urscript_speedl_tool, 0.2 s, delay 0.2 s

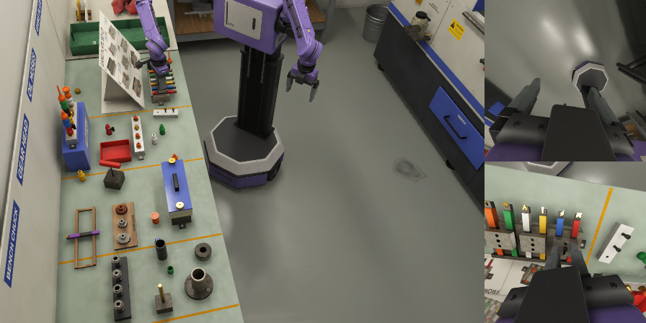R -299 1272 1514, 0 100 0, 53 0 -85, 24. L 299 1106 1302, 0 100 0, -85 0 52, 94. Base. Camera 1351, 4 76 64, 100 -6 0

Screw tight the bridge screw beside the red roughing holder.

speedl(in_tool([0.000, -0.001, 0.001, 0.02, 0.01, -0.22]), a=5) # right
rq_move(191) # right
speedl(in_tool([0.000, 0.000, 0.000, 0.00, 0.00, 0.00]), a=5) # left
rq_move(0) # left
set_base([0.000, 0.000, 0.00])
